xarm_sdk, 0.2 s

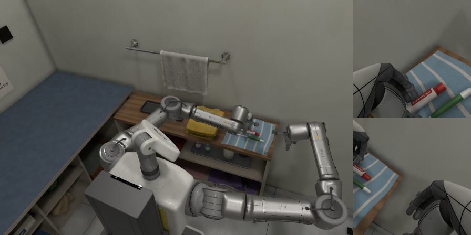R 604 -427 104, 0 0 -100, 100 2 0, 34, tips 14 26 134, 25 76 136, 6 76 136, -11 76 131. L 685 -198 42, 1 0 -100, -100 1 -1, 32, tips 15 -26 134, 25 -75 135, 6 -74 135, -11 -74 132. Base. Camera -397 -423 1161, 62 39 -68, 46 -89 -9
right.set_servo_cartesian([603.9, -427.2, 104.2, -179.8, 0.0, 91.2])
right.set_gripper_position(277)
right.move_thumb(14.5, 25.7, 134.3)
right.move_index(25.1, 75.7, 135.8)
right.move_middle(6.4, 75.6, 135.8)
right.move_ring(-11.2, 76.4, 131.4)
left.set_servo_cartesian([685.4, -198.3, 42.5, -179.7, -0.2, -90.6])
left.set_gripper_position(261)
left.move_thumb(14.6, -26.5, 134.1)
left.move_index(25.1, -74.6, 135.5)
left.move_middle(6.5, -74.4, 135.2)
left.move_ring(-11.0, -73.8, 131.7)
base.move(0.0, 0.0, 0.0)

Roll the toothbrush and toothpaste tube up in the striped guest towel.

right.set_servo_cartesian([605.9, -395.2, 86.0, -179.8, 0.1, 91.2])
right.set_gripper_position(279)
right.move_thumb(14.3, 25.4, 134.3)
right.move_index(25.2, 75.9, 135.9)
right.move_middle(6.4, 75.7, 135.9)
right.move_ring(-11.3, 76.6, 131.4)
left.set_servo_cartesian([652.2, -161.9, 42.4, -179.9, 0.0, -90.1])
left.set_gripper_position(276)
left.move_thumb(14.3, -25.9, 134.1)
left.move_index(25.1, -75.8, 135.5)
left.move_middle(6.4, -75.6, 135.2)
left.move_ring(-11.0, -76.4, 131.6)
base.move(0.1, 0.2, 0.0)
